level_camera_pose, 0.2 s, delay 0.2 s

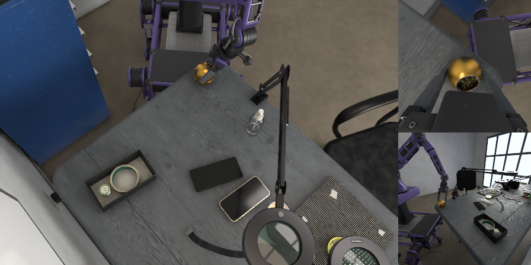R 85 1021 719, -38 92 10, 28 0 96, 69. Camera 1064, 6 90 42, 100 -6 0
R521755430462592510528500596069

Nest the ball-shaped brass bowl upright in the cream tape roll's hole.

R520746428462592509525500597059
